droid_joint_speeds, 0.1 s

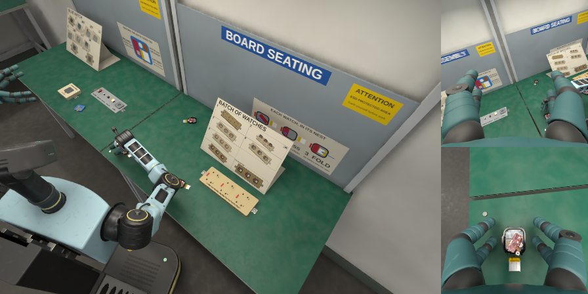R joints 52 -1 -65 77 -136 65 -86, 501 179 852, 28 52 -81, 88 -47 0, 59, tips 19 -38 131, 19 38 131, -19 38 131, -19 -38 131. L joints 24 51 50 118 -78 87 -115, 397 379 1294, 81 -58 -7, -58 -77 -28, 112, tips 19 66 131, 19 -66 131, -19 -66 131, -19 66 131. Torso joints 661. Base. Camera -76 -548 1891, 57 18 -81, 30 -95 0

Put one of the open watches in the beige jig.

[-0.03, 0.00, -0.02, -0.04, -0.01, -0.06, -0.02, 0.47, 0.000, 0.000, 0.000, 0.000, 0.000, 0.000, 0.000, 0.000, 0.000, 0.000, 0.000, 0.000, 0.00, 0.00, 0.00, 0.00, 0.00, 0.00, 0.00, 0.00, 0.000, 0.000, 0.000, 0.000, 0.000, 0.000, 0.000, 0.000, 0.000, 0.000, 0.000, 0.000, 0.000, 0.000, 0.000, 0.00]
